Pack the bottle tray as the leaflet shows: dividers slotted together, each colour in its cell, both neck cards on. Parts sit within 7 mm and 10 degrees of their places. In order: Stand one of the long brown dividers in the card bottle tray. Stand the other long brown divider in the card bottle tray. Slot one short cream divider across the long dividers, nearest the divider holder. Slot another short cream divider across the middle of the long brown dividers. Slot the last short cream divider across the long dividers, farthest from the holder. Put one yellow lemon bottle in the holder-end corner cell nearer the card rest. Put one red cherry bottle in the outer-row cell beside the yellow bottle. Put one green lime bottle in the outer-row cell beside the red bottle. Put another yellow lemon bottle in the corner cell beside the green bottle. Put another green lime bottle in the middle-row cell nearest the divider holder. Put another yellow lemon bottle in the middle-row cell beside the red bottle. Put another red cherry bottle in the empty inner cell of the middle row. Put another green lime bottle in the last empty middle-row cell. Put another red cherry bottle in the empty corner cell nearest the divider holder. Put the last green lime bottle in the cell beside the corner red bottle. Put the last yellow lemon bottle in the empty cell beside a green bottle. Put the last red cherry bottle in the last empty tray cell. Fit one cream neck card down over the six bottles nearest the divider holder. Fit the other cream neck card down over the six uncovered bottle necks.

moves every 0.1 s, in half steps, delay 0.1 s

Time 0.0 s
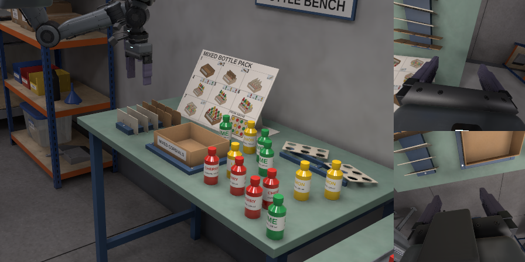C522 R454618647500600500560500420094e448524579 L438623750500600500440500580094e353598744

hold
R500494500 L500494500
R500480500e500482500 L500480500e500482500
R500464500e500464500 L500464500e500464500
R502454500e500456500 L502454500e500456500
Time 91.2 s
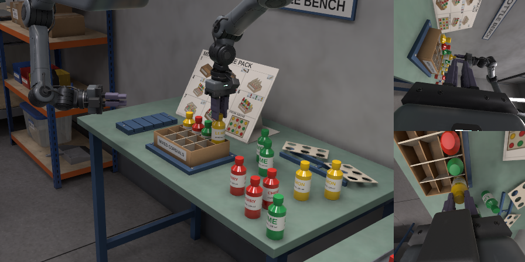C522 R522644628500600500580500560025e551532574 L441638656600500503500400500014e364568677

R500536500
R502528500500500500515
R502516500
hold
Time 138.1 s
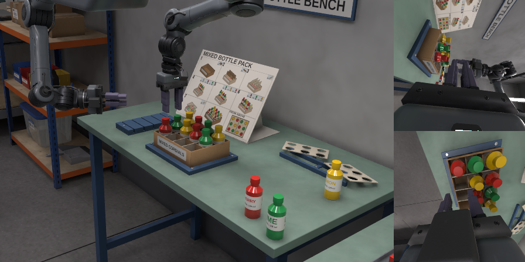C522 R484639631501600500580499560040e535540591 L441638656600500503500400500014e364568677

R553504407
R553504407
R553502407
R555502409
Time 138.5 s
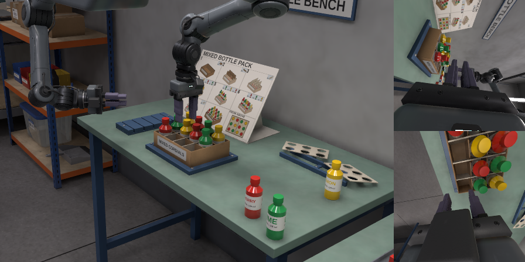C522 R496640610500600500580499560044e549538574 L441638656600500503500400500014e364568677

R555504409e543480407
R553504407e538476401
R553502407e529476394
R553502408e521478384
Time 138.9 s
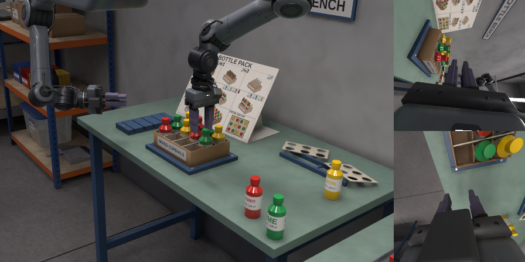C522 R508640589500600500580500560044e558534553 L441638656600500503500400500014e364568677

R553502408e508488365
R553502408e495488358
R553502408e480488355
R555504407
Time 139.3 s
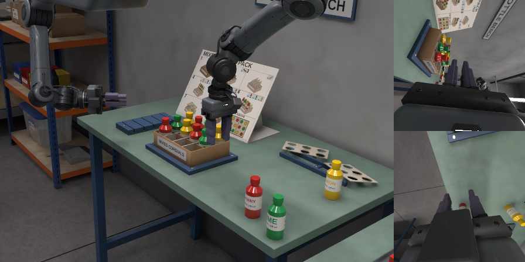C522 R520640569500600500580500560044e560530524 L441638655600500503500400500014e364568677

R554504405
R553502408
R555502409500500500500e447472396
R555502407e444472410
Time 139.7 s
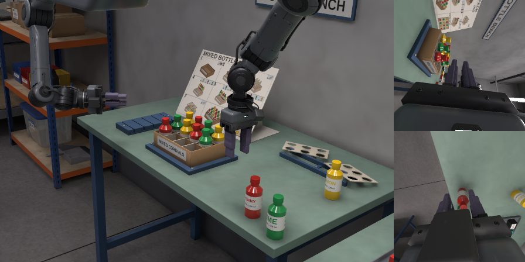C522 R532641548500600500580500560044e552524495 L441638655600500503500400500014e364568677

R553502407
R555502409
R553504408
R552510410
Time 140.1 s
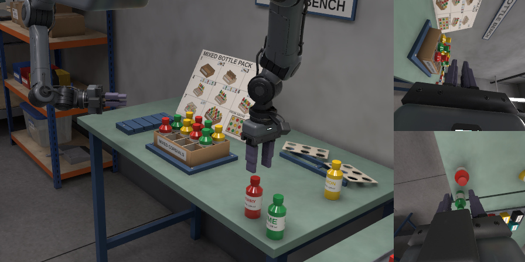C522 R544642527500600500580500560044e541517477 L441638656600500503500400500014e364568677

R547520418
R534530443
R516536471
R506526491
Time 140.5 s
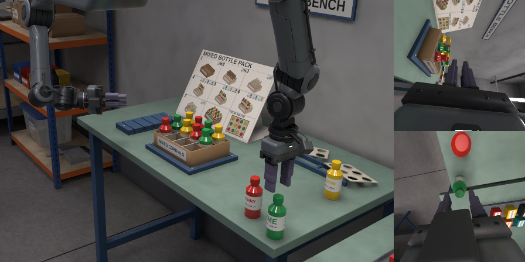C522 R553647511500600500580500560044e535515472 L441638655600500503500400500014e364568677

R502512498
hold
R500500500
hold
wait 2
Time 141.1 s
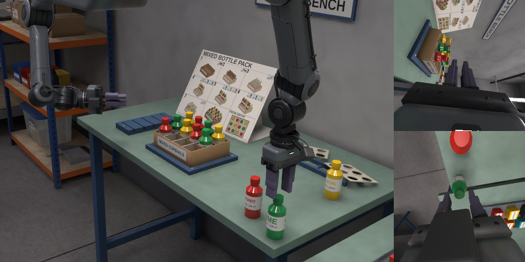C522 R553649511500600500580500560044e537516474 L441638656600500503500400500014e364568677

R500502500
R500506500
R500510500
R500512500
R500510500
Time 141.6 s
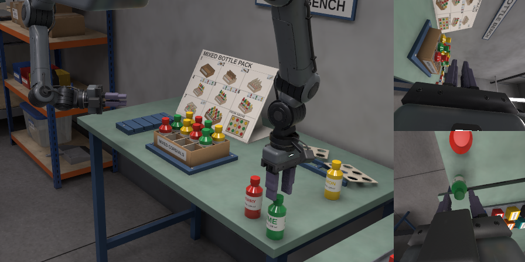C522 R553651511500600500580500560044e538517474 L441638656600500503500400500014e364568677

R498510498
R498510498
R500510500
R502510502500500500475
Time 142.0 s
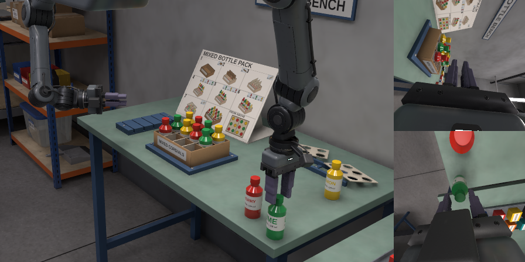C522 R553653510500600500580500560044e539518475 L441638655600500503500400500014e364568677

R500508500
hold
hold
hold
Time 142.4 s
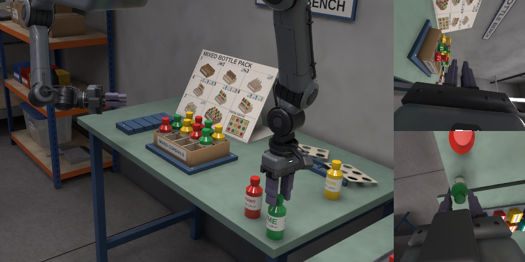C522 R553655510500600500580500560033e540519477 L441638655600500503500400500014e364568677

hold
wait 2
R500474500500500500490
R500444500
R502420500
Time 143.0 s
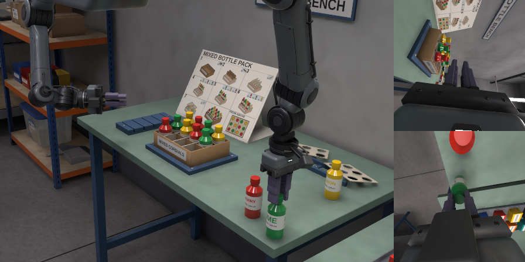C522 R553652511500600500580500560025e538518475 L441638656600500503500400500014e364568677

R499406506
R490402518
R481408533
R471426553
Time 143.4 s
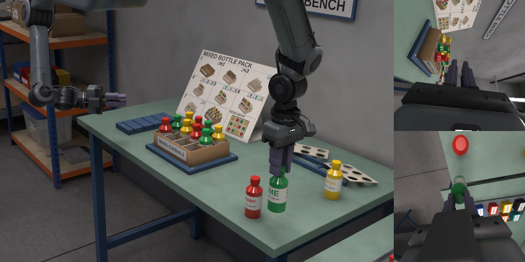C522 R552633512500600500580500560025e528510466 L441638655600500503500400500014e364568677

R461446572
R455470583
R450488588
R450496590
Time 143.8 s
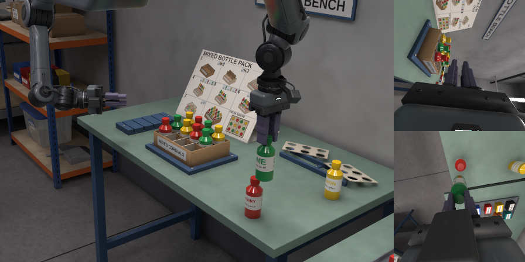C522 R546620524501600500580500560025e530509467 L441638655600500503500400500014e364568677

R450498590
R450500590e573534586
R450500590
R452498590
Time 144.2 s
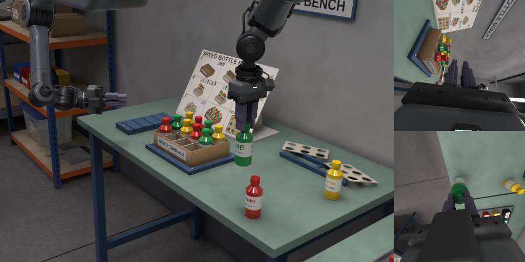C522 R533620547500600500580500560025e545517482 L441638655600500503500400500014e364568677

R448500590
R448500590
R450500590e539520642
R449498592e534494656
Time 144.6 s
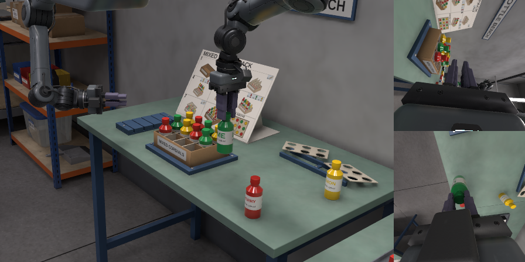C522 R521620567500600500580500560025e558526509 L441638656600500504500400500014e364568677

R450498590e518488656
R450498588e501486649
R450498588e487486640
R450498590e476482634
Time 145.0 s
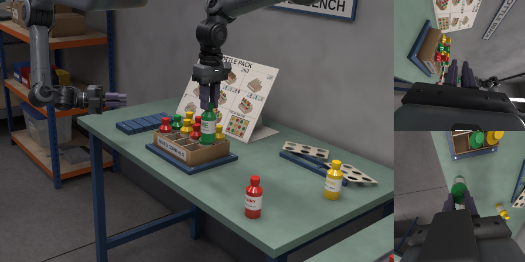C522 R510620587500600500580500560025e562524544 L441638656600500503500400500014e364568677

R448500590e467482624
R450500590e460490608
R450498590
R448498590e450494590
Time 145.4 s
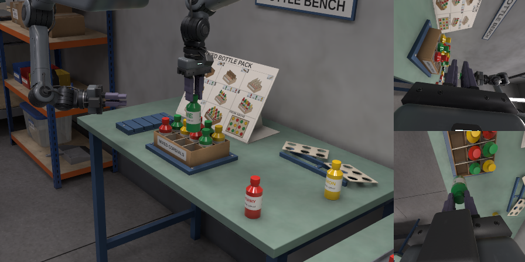C522 R499620607500600500580500560025e555521571 L441638656600500503500400500014e364568677

R450502588e444484589
R455516583e443500574
R462532570e446522557
R475542544e463530531
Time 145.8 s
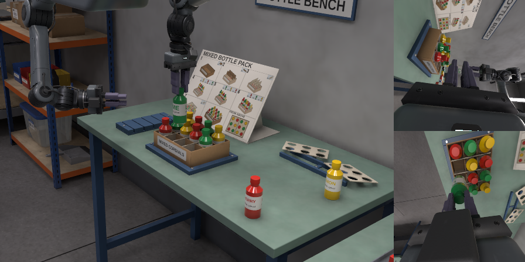C522 R488621627500600499580500560025e543520591 L441638656600500503500400500014e364568677

R490540518e479530512
R500526502e494516501
R500510500e498502502
hold
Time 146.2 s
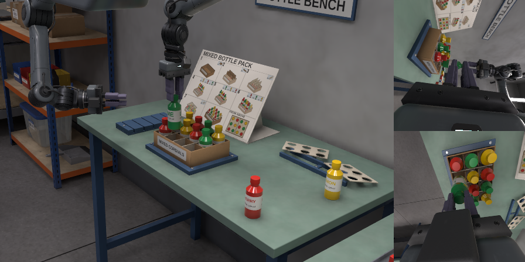C522 R485630633500600500580500560025e537526595 L441638655600500503500400500014e364568677

R500500500
hold
hold
hold
R500516498
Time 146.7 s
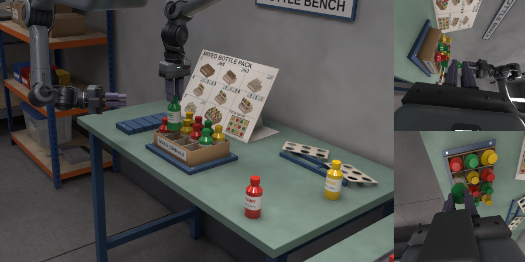C522 R485630633500600500580500560025e537526595 L441638655600500503500400500014e364568677

R500534498
R500540500
R502540502
R500546500
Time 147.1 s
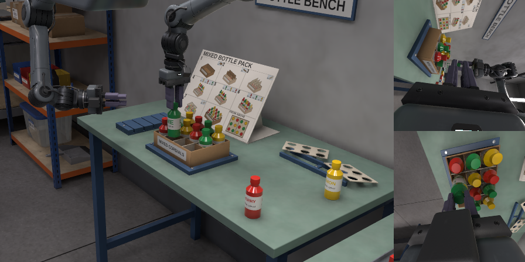C522 R485636633500600500580500560025e536530595 L441638655600500503500400500014e364568677

R498550500
R500548500
R500544500
R500536500
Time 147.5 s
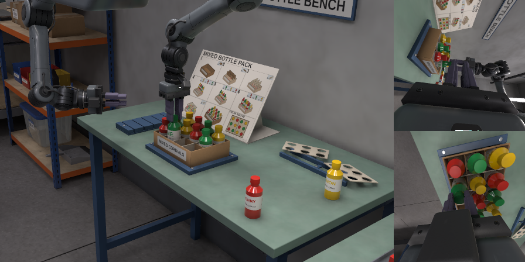C522 R485648633500600500580500560025e533537595 L441638656600500503500400500014e364568677

R500530500500500500515
R500516500
hold
hold
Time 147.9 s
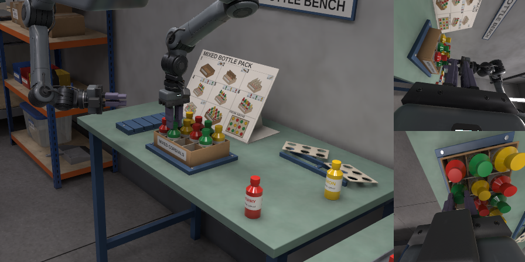C522 R484654633500600500580500560025e531541594 L441638655600500503500400500014e364568677

hold
hold
hold
hold
R502472500e509478504
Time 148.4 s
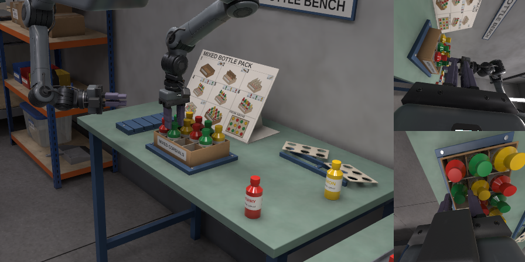C522 R485653633500600500580500560040e531541594 L441638656600500503500400500014e364568677

R505446497e520460504
R525436487
R546440472500500500504
R569464459
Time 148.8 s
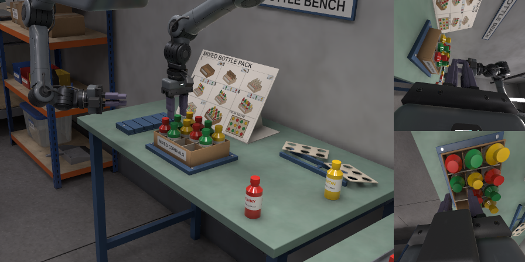C522 R488642631500600500580500560040e536534593 L441638656600500503500400500014e364568677

R585490452
R590502446e556478432
R592504447e550474432
R592504447e547476426
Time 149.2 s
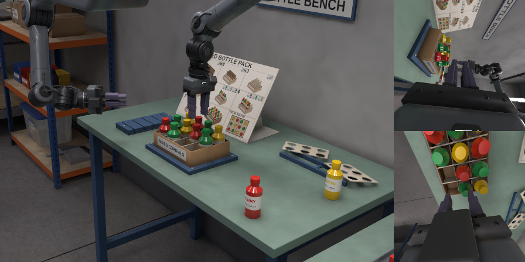C522 R504639621500600500580500560040e549527580 L441638655600500503500400500014e364568677

R590502446
R590502446e535496413
R592502449e530500410
R592504447
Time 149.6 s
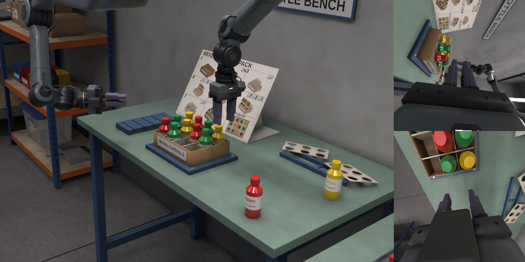C522 R528640608500600500580500560044e558523562 L441638656600500503500400500014e364568677

R590502448e516500418
R590502448
R590504446
R592502449e505494436
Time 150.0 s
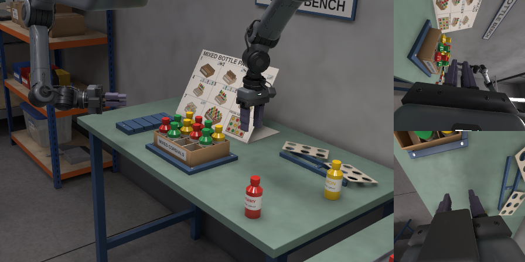C522 R548640596500600500580500560044e563523544 L441638655600500503500400500014e364568677

R590502446e501500435
R590502444
R590502446
R592502449
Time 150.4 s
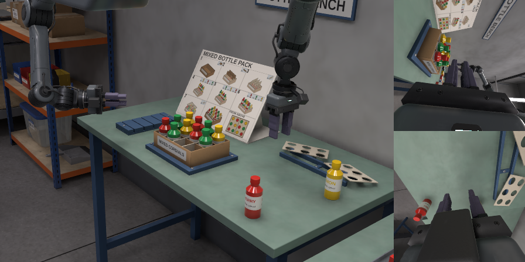C522 R566641585500600500580500560044e563522530 L441638655600500503500400500014e364568677

R592504449
R590502448e498508481
R590504448
R588512448
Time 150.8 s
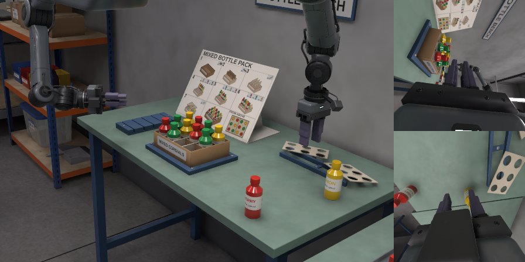C522 R589642572500600500580500560044e562522524 L441638656600500503500400500014e364568677

R580520455
R555530470
R527536485
R509526494
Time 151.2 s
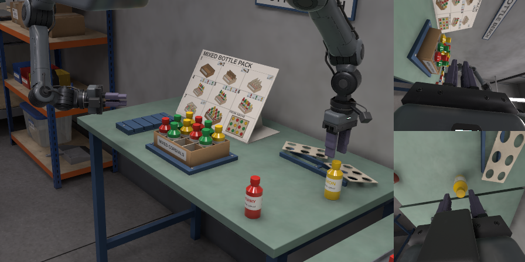C522 R604647564500600500580500560044e562526527 L442638655600500503500400500014e364568677

R503510496
R504502501
hold
hold
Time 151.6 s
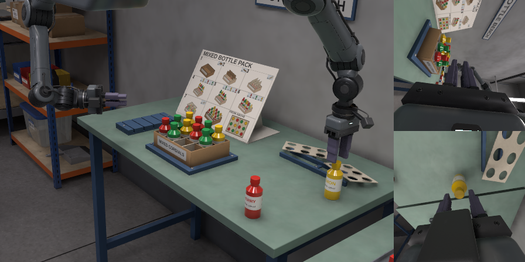C522 R605649563500600500580500560044e561529529 L441638655600500503500400500014e364568677

hold
hold
R500502500
R500506500
R500510500
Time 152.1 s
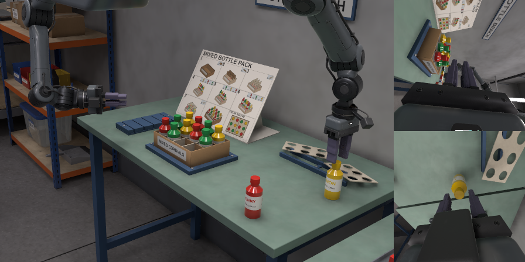C522 R604650563500600500580500560044e561529529 L441638655600500503500400500014e364568677

R500512498
R500510498
R500510500
R500510500
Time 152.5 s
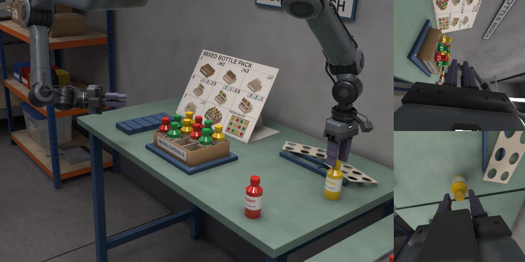C522 R604652563500600500580500560044e561530530 L441638655600500503500400500014e364568677

R500510500
R500510500500500500475
R500508500
R500504500
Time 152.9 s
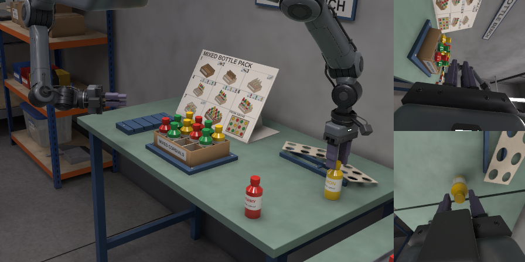C522 R604654563500600500580500560044e560532531 L441638656600500503500400500014e364568677

hold
hold
hold
hold
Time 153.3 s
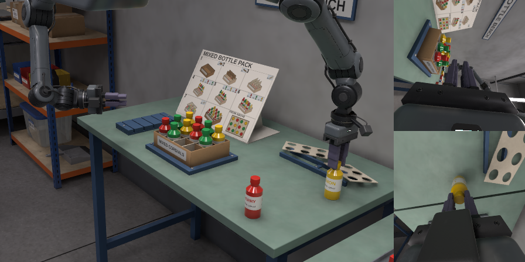C522 R604655563500600500580500560025e560533532 L441638656600500503500400500014e364568677

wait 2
R500474500500500500490
R500444500
R502420500
R496406501e510434459
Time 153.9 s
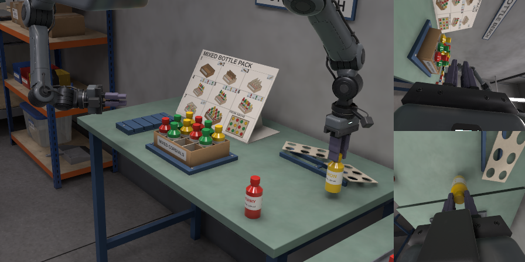C522 R604647563500600500580500560025e561528528 L441638656600500503500400500014e364568677

R484402509
R470408517
R448426528
R429446537
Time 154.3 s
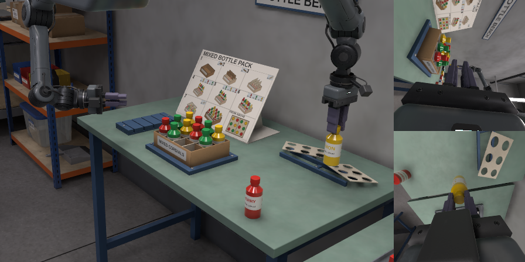C522 R599626565500600500580500560025e562515518 L441638655600500503500400500014e364568677

R418468543
R413484546e503492507
R409496547e505496517
R411500550
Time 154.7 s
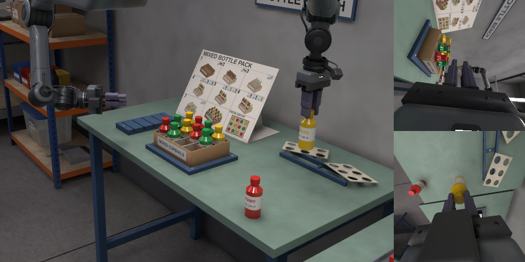C522 R583620574500600500580500560025e562511515 L441638655600500503500400500014e364568677

R411500548
R411498548
R411500548
R409500547e506508554
